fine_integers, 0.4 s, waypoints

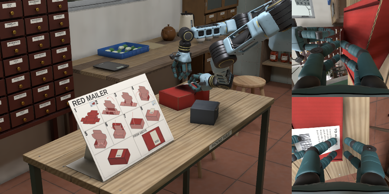R 575 -222 127, 12 1 -99, 86 -50 10, 15, tips 18 -16 131, 19 16 131, -19 16 131, -19 -16 131. L 494 -166 113, 83 -49 -27, -23 14 -96, 0, tips 19 5 131, 19 -6 131, -19 -6 130, -19 6 130. Base. Camera 2 1788 739, 34 -88 -33, -94 -35 -1
57483,-22175,12718,26714,15383,1649,1545,1813,-1559,13147,1857,1607,13127,-1857,1558,13114,-1857,-1622,13143,49443,-16609,11349,-10490,18351,-13931,0,1907,536,13095,1857,-613,13135,-1857,-603,13003,-1857,601,12987,0,0,0

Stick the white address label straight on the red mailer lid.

57890,-21732,8839,26298,15097,969,1581,1817,-1577,13153,1857,1600,13148,-1857,1593,13137,-1857,-1584,13166,49228,-16588,10315,-10852,19006,-13293,56,1947,-390,12675,1757,740,12487,-1957,462,12493,-1957,-329,12564,-28,-15,3
